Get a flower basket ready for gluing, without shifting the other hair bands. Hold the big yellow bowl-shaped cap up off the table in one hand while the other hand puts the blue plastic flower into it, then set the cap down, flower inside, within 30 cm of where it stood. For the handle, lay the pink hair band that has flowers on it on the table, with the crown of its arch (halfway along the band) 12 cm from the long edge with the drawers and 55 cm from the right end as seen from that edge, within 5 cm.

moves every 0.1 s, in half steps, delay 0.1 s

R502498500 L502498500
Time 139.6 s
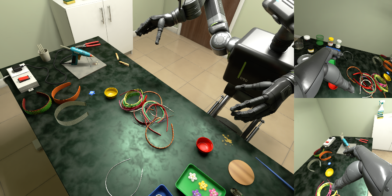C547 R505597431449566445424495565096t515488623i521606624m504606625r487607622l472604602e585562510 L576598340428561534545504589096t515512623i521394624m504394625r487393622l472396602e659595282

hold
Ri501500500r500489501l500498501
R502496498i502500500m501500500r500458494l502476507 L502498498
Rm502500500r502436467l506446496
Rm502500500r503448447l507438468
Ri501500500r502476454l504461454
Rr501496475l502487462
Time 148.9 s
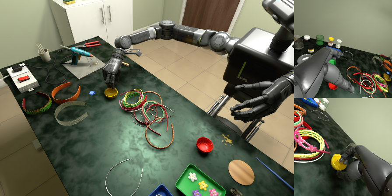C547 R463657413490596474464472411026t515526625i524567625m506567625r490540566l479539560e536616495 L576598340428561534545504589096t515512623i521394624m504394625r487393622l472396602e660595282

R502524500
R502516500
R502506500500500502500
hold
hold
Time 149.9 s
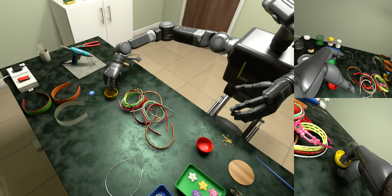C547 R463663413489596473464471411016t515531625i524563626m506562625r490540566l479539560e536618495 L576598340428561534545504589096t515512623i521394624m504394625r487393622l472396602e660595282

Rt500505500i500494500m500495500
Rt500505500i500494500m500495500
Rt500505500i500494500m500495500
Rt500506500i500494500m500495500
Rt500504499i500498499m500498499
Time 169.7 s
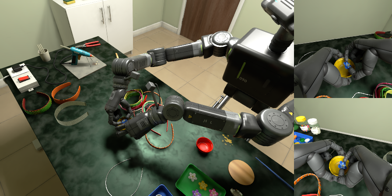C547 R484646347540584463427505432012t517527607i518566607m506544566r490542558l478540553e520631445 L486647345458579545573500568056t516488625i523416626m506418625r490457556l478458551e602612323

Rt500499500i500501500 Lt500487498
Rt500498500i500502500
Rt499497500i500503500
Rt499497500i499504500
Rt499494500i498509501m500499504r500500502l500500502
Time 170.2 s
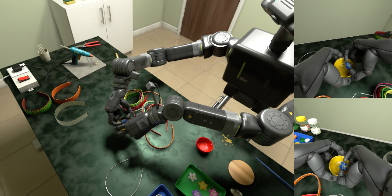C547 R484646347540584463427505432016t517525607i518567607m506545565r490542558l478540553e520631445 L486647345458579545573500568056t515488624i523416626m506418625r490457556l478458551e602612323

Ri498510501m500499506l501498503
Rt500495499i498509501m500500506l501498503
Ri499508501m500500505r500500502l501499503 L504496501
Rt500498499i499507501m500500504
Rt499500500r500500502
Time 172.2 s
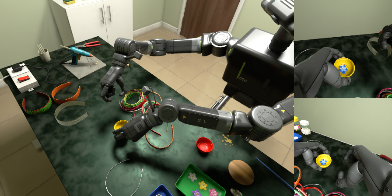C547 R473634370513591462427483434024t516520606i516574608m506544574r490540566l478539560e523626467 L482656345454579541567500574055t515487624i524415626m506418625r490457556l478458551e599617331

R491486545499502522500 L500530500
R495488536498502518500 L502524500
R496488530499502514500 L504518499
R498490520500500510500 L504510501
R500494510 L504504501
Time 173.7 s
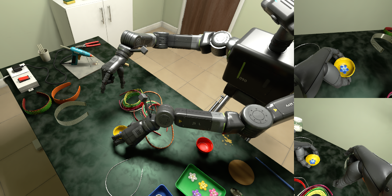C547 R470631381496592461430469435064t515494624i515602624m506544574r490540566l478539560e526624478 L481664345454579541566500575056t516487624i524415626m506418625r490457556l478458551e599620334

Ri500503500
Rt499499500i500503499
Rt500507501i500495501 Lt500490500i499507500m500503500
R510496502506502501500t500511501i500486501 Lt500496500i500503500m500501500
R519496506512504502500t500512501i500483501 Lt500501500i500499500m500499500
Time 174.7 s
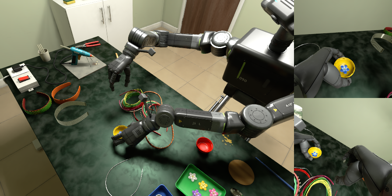C547 R477631385492597477428478434035t515511624i515578625m506544574r490540566l478539560e526622478 L481664345454579541566500575062t515490624i524412626m506415625r490457556l478458551e599620334

R544502515530508504500t500510500i500496500 L504494501t500514500i500490500m500488500r500501503l500501503
R544506515530508504500t500501500i499500500 L507480497t500510500i500492500r500502507l500501504
R542508515530508504500t500502499i500495499m500500499r500500499l501500499e491490484 L511460494i500498500r500501504
R544510515531508506500t499500500i500499500m500499500r499500500l501500500 L519438488498500500500r500500504l501502504
R544512515529508506500t500504500i500498500r500500501 L527424479r500500502l501502503e516458452
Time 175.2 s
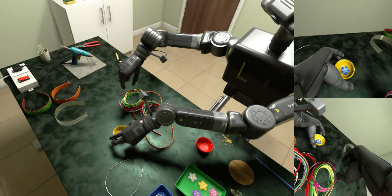C547 R486633389487599503424492436021t515520624i515570625m506544574r490540566l479539559e524620475 L482659344454579540566500575088t515505624i524401626m506402626r490459562l478459556e599619332

R542516515528506504500t500501500i500501500m500500501r500500501 L545420469494504501500r500500502l501501503e531456429
R538518514526506503500t501506499i501495499m500500499r500500499l500500499 L562424458487506501500r500500502e546458414
R534516511524506503500t500499500i500501500m500501500r500500499l500501500 L578434451483508503500r500500502e560464406
R532516511522506502500t500504500i500497500 L587446446481510502500e568470410
R527514510520506502500t500508499i500493499m500500497r500500497l500501498 L591450443481512502500r500501501e575472413
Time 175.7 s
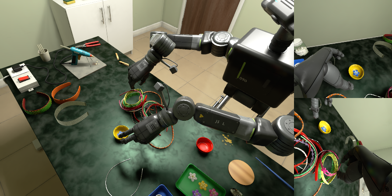C547 R495638394484595526420503440017t515524624i516568625m506543573r490540566l479539559e522620470 L495642335454582535568508573088t515505624i524402626m506402626r490459565l479461559e608609314

R525512509516504503500t501512498i501489498l501500497 L589454443481512502500e577472424
R519510508514504503500t500498501i500503501m500500501r500500501l500499501 L592458441479512502500e580472431
R515506507510502502500m500500502r500500502l500500502e496496491 L592460441477512501500e584474438
R510502502506502499500l500500502e497494493 L594466440475514501500e589478443
R506498501t500497500i499503500m500500501r500500501 L595470438473514503500e594482448
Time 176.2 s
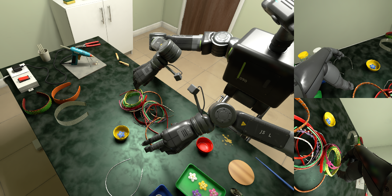C547 R500641396484591537418508443014t515526625i516568625m506543573r490540565l478539559e521620466 L517631320455586523575522563088t515505624i524402626m506402626r490460566l479461559e629601294

L596474438473514503500e597484455
L592478441473514503500e596488463
L587478442473514503500e596488469
L580482447475514503500e588492477
L570484455479512502500e581494484
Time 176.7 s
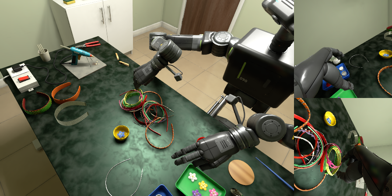C547 R500641396484591538418509444017t515524624i515569625m507543574r490540566l479539559e521620466 L540626304454589508580537547088t515505624i524402626m506402626r490460566l479461559e653597283

L559486461483510503500e569494490
L549488469485508501500e557496493
L538492475490506500500
L521492488494504501500
L509496496
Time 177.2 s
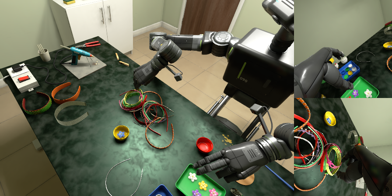C547 R500641396484591538418509444017t515524624i515569625m507543574r490540566l479539559e521620466 L552623295453588500583544535088t515505624i524402626m506402626r490460566l479461559e671596280

hold
hold
L502498500
hold
hold
L502498500
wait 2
R502512500505502497500e499496496
R500526502510506492500e496492491
R498538502511508488500e496498489
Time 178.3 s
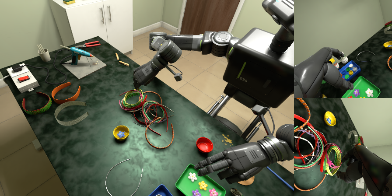C547 R500643396486591540417512445017t515524624i515569625m507543574r490540566l479539559e521619465 L552623295453588499583544535088t515505624i524402626m506402626r490460566l479461559e671596280

R497540504509508487500 L502500500
R497538504506506493500
R499532504505502497500
R501524504
R502518502500500500500
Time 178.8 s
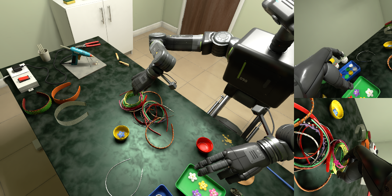C547 R500651397494589546416521450017t515524624i515569625m507543574r490540566l479539559e521621464 L552623295453588499583544535088t515505624i524402626m506402626r490460566l479461559e671597280

hold
hold
hold
Rt500503500i500498500
Rt500505500i500496500
Rt500505500i500496500
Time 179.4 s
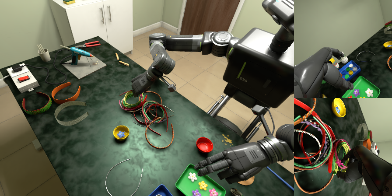C547 R499654397494589546416521450015t515526624i515569625m507543574r490540566l479539559e521622465 L552623295453588499583544535088t515505624i524402626m506402626r490460566l479461559e671597280

Rt500504500i500495500
Rt500504500i500495500
Ri500495500
Rt500504500i501495500
Rt500504500i501495500
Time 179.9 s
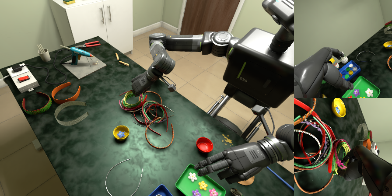C547 R499654397494589546416521450005t515532624i515562625m507543574r490540566l479539559e521622465 L552623295453588499583544535088t515505624i524402626m506402626r490460566l479461559e671597280

Rt500504500i501495500
Rt499504500i500495500
Rt499504500i500495500
Rt499504500i500495500
Rt500504500i500495500
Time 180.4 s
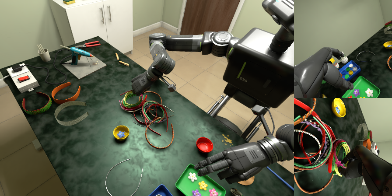C547 R499654397494589546416521450000t515537624i516555626m507543574r490540566l479539559e521622465 L552623295453588499583544535088t515505624i524402626m506402626r490460566l479461559e671597280

Rt501502499i501497499
Rt501507497i501492497m500500499r500500499l500500499
Rt502513495i502489495m500500497r500500497l501500497
Rt502517494i502490495
Ri501492496m500500497r500500497
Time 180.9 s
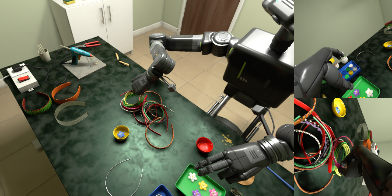C547 R499654397494589546416521450000t515537625i517549625m507543572r490540564l479539558e521622465 L552623295453588499583544535088t515505624i524402626m506402626r490460566l479461559e671597280

Ri501492496m500500497r500500497l501500498
Rt502516494m500500497l500500498
Ri502492496m500500497r500500497l500500498
Ri502492496m500500497r500500497l500500498
hold
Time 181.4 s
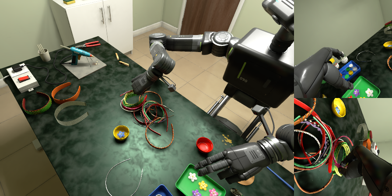C547 R499654397494589546416521450000t514537624i517549625m507544568r490540560l479539555e521622465 L552623295453588499583544535088t515505624i524402626m506402626r490460566l479461559e671597280

Rt503515495i501492496m500500497r500501498l500501498
hold
hold
R502496500i501493496m500501498r500501499l500501499
R502484500
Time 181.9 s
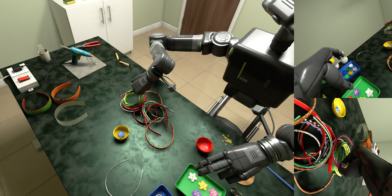C547 R499654397494589546416521450000t515537624i517549625m507544564r490540558l478540552e521622465 L552623295453588499583544535088t515505624i524402626m506402626r490460566l479461559e671597280

R502470500498500502500
R502452502495500505500t503516494i501493496r499501499l500501499
R502440502495500505500e496472499
R502438502497500505500e495460497
R504446501497500504500i501493496r500502499e496460499
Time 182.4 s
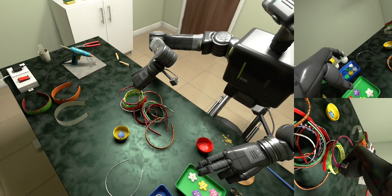C547 R499644398492590543416517449000t515537624i517549625m507545563r490542556l478542551e521618465 L552623296453588499583544535088t515505624i524402626m506402626r490460566l479461559e671597280

R504468501e498476500
hold
hold
hold
R502496500500500502500
R502496500
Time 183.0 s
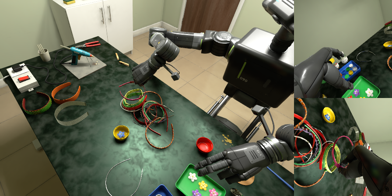C547 R499639398491590543415516449000t515537624i517549625m507545563r490543556l478542551e520613465 L552624295453588499583544535088t515505624i524402626m506402626r490460566l479461559e671597280

hold
R498498512
R489500532500498498500
R478502559499496496500
R472502576499494496500
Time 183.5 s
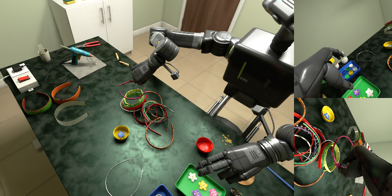C547 R498639400491590543416516449000t515537624i517549625m507545563r490543556l478542551e521613468 L552624295453588499583544535088t515505624i524402626m506402626r490460566l479461559e671597280

R467504591499494494500
R463504599499494494500
R460506606499494494500
R460508606499494494500
R460516604499494496500t504517494i501494497
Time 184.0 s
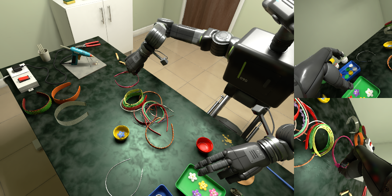C547 R489641425493591542420520444000t515537624i517549625m507545563r490543556l478542551e535608494 L552623296453588499583544535088t515505624i524402626m506402626r490460566l479461559e671597280

R461528600499494496500
R466540593
R471548580
R477554563e531490527
R481554551
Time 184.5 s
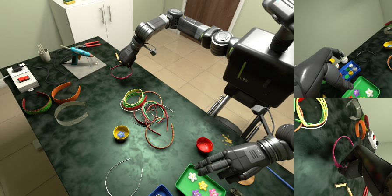C547 R480649446495591541422522441000t515537624i517549625m507545563r490543556l478542551e545603505 L552623296453588499583544535088t515505624i524402626m506402626r490460566l479461559e671597280

R488550536
R493546525
R498538512
R501528506
R504518501
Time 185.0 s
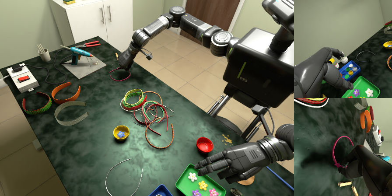C547 R477662455495591541422522441000t515537624i517549625m507545563r490543556l478542551e549602508 L552623296453588499583544535088t515505624i524402626m506402626r490460566l479461559e671597280

hold
R502500498
hold
hold
R502496500t502509497i500497499
Rt501500500i500501500
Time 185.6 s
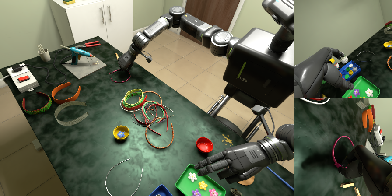C547 R477665455495591541422522441000t515537624i517549625m507545563r490543556l478542551e549602508 L552623296453588499583544535088t515505624i524402626m506402626r490460566l479461559e671597280

Rt500499500
Rt500498500i500502501
Rt500499500
Rt500499499i499504501
R502496500t501493499i498515501m500499504r500498504l501498502
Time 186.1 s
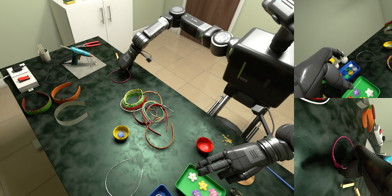C547 R477665455495591541422522441000t515534625i517550625m507545563r490543556l478542551e549602508 L552623296453588499583544535088t515505624i524402626m506402626r490460566l479461559e671597280

Rt500486499i497523499m500498507r500499503l500499503
Rt500483500i497534497m500498507r500498507l501498506
Rt500482500i499534495m500500503r500500504l500499504
Ri500527496m500500502r500500504
Rt500495500m500501504r500500502l500500502
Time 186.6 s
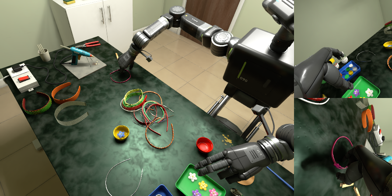C547 R477664455494591541422522441032t515515624i514581622m507543570r490541562l478540556e549602508 L552623296453588499583544535088t515505624i524402626m506402626r490460566l479461559e671597280

Rt500501500i501510500r500500502
Ri501505502
Ri502502503r500500502l501500501
Ri502500504r500499501
R502502500i502499503r500499501l500500501
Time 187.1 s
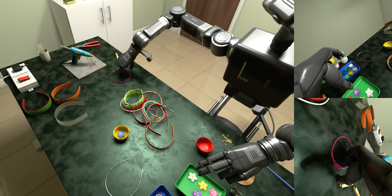C547 R477664455494591541422521441037t515513624i514588622m507543574r490542564l478540558e549602508 L552623296453588499583544535088t515505624i524402626m506402626r490460566l479461559e671597280

Ri502498503r500499501
R504494501i501497502l500499501
R504480503i501496502m500500501
R500458502500500500500i501495501
R496436499497500504500i500495500
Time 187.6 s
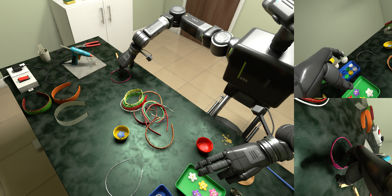C547 R477663455494591541422522441035t515514624i516584626m507543574r490540566l478539560e549602508 L552624295453589499583544535088t515505624i524402626m506402626r490460566l479461559e671597280

R488424498492500509500
R476418497487500516500i499498499
R468420497484500519500
R466428495483500521500
R470440496484500519500
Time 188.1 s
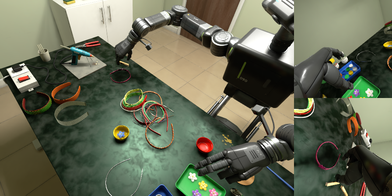C547 R472645454486593533421510440032t515514624i515579625m507543575r490540566l478539560e551601510 L552623296453588499583544535088t515505624i524402626m506402626r490460566l479461559e671597280

R474450499486500518500e504506503
R480458498489500514500
R482466496491500512500
R488476498494500509500
hold
